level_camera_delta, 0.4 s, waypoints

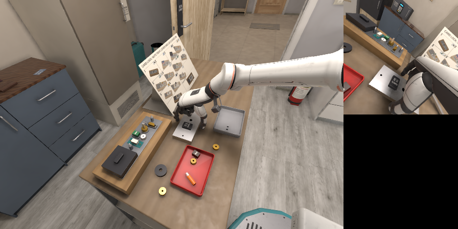R 46 547 496, -2 100 0, -90 -1 43, 69, tips 22 4 177, 21 129 178, 9 62 105, -14 57 93, -30 56 85. Base. Camera 581, -5 70 71, 100 7 0

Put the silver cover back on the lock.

R500510500500500500499t500499500i500500500m500500500r500500501l500500500 B500500500
